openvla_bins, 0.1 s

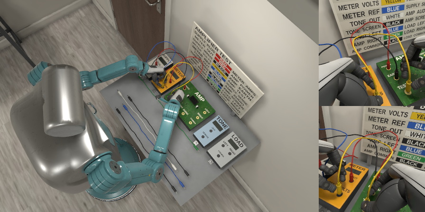R 66 -60 1376, -32 -9 94, 79 -57 22, 7, tips 16 31 124, 15 62 125, 7 45 65. L 17 -128 1404, 32 70 64, -80 56 -22, 8, tips 15 -30 124, 15 -63 125, 6 -43 74. Base. Camera 1348, 0 -36 -93

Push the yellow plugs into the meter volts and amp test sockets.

128 128 128 128 128 128 3 128 129 127 128 130 128 128 128 128 128 128 128 128 128 128 7 128 127 128 129 130 128 128 128 128 128 128 128
